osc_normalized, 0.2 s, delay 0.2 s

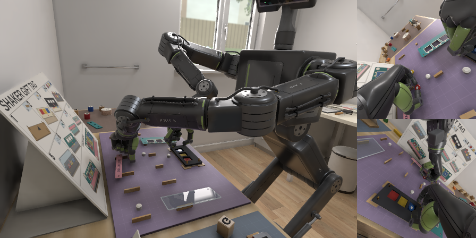R 398 -37 28, -1 -1 -100, 100 -1 -1, 13, tips 17 27 106, 17 67 108, 6 43 74, -10 40 66, -21 39 59. L 569 -45 3, 1 0 -100, 1 100 0, 6, tips 18 -31 106, 18 -59 108, 7 -44 73, -10 -40 65, -21 -39 59. Base. Camera 683 568 345, -40 -86 -31, -91 40 5

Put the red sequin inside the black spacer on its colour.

[0.019, -0.016, 0.015, -0.001, 0.001, 0.035, 0.68, 0.000, -0.014, -0.005, 0.000, 0.011, -0.004, 0.000, 0.000, 0.000, 0.000, 0.000, 0.000, 0.000, 0.000, 0.000, -0.001, 0.001, 0.024, 0.000, 0.000, 0.000, 1.00, -0.002, -0.006, -0.001, 0.000, 0.000, 0.000, 0.000, -0.001, -0.017, 0.000, 0.000, -0.008, -0.003, 0.000, -0.007, 0.000, 0.000, 0.000]
